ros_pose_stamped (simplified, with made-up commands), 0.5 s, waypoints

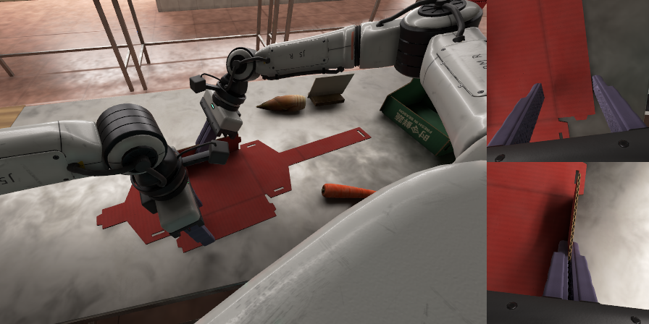R 535 -182 20, 11 51 -85, 98 -22 0, 2. L 362 -104 35, 2 -19 -98, -98 21 -6, 70. Base. Head -35 49. Camera 134 -45 464, 54 -38 -75, -58 -82 0
right_pose: {position: {x: 0.5349, y: -0.1819, z: 0.0195}, orientation: {x: -0.750, y: -0.602, z: -0.213, w: 0.170}}
right_gripper: {position: 0.0023}
left_pose: {position: {x: 0.3618, y: -0.1036, z: 0.0349}, orientation: {x: 0.624, y: -0.776, z: 0.081, w: 0.052}}
left_gripper: {position: 0.0703}
base: {forward: 0.0000, left: 0.0000, turn_left: 0.000}
head: {pan: -0.617, tilt: 0.850}

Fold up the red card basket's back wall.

right_pose: {position: {x: 0.5351, y: -0.1818, z: 0.0065}, orientation: {x: -0.750, y: -0.603, z: -0.213, w: 0.169}}
right_gripper: {position: 0.0000}
left_pose: {position: {x: 0.3538, y: -0.0956, z: 0.0121}, orientation: {x: 0.627, y: -0.778, z: 0.028, w: -0.021}}
